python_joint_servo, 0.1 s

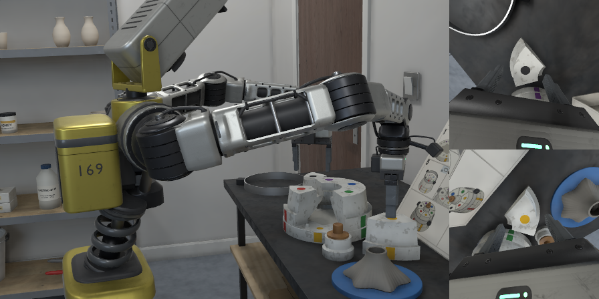R joints 104 19 -115 64 -69 78 -99, 560 -135 108, 0 0 -100, -65 -76 0, 83. L joints 101 30 -112 54 107 -82 71, 587 271 108, 0 0 -100, 76 -65 0, 83. Torso joints 424. Base. Camera -132 -1025 464, 32 93 -20, 94 -33 -4
right.servo_j([1.811, 0.333, -2.002, 1.119, -1.206, 1.369, -1.732])
right.gripper.move(0.083)
left.servo_j([1.756, 0.527, -1.953, 0.951, 1.867, -1.436, 1.232])
left.gripper.move(0.083)
torso.move(0.424)
base.move(0.000, 0.000, 0.000)

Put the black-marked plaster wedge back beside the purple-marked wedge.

right.servo_j([1.810, 0.333, -2.002, 1.118, -1.207, 1.368, -1.732])
left.servo_j([1.757, 0.511, -1.991, 0.933, 1.895, -1.412, 1.213])
